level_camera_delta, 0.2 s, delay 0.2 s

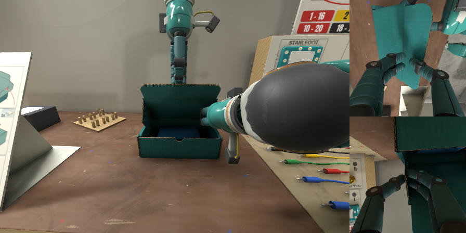R 109 131 318, 3 41 91, -100 -1 4, 1, tips 0 -12 145, 12 6 145, -12 7 147. L 10 36 316, 0 100 -6, -1 -6 -100, 6, tips 0 11 145, 12 -12 146, -12 -12 146. Base. Head 0 22. Camera 1081, 0 37 93, 100 0 0

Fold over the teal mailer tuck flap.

R501488474500500500507t500497500i500504500m500506500 L500500497500500500494t500493500i500507500m500506500 B500500500
